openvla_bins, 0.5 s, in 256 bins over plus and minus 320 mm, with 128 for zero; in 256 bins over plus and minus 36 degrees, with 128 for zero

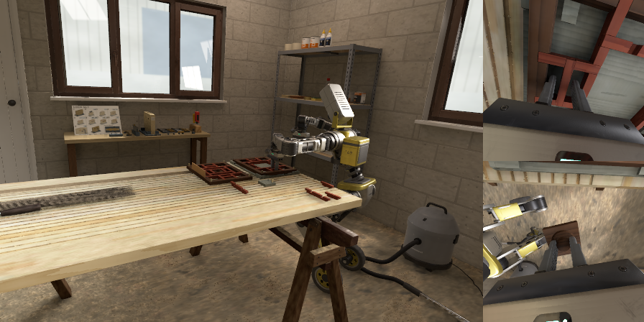R 416 -87 2141, -5 97 25, -72 -21 66, 24. L 213 55 1950, -6 97 25, -51 -25 82, 30. Base. Camera 1312, 6 -97 -25

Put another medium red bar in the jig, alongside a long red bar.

128 128 128 128 128 128 0 125 115 119 129 113 124 69 128 128 128
